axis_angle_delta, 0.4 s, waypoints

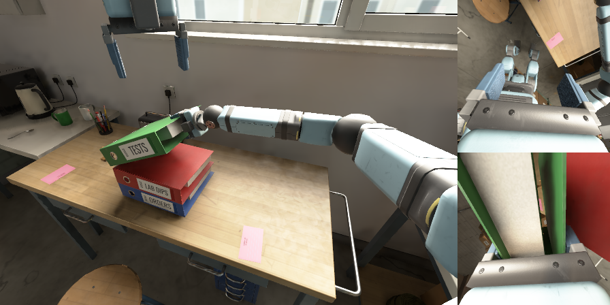R 829 -158 314, 73 52 -44, -37 -23 -90, 72. L 540 -77 606, 0 0 -100, 0 -100 0, 94. Camera 149 -37 695, 72 -34 -61, -43 -90 0

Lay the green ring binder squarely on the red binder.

right position: -1.6 -0.7 -5.6; rotation: 0.73 -0.68 -0.02 8.2; gripper: 6.2
left position: -0.3 -0.1 0.1; rotation: 0.32 -0.95 -0.06 0.1
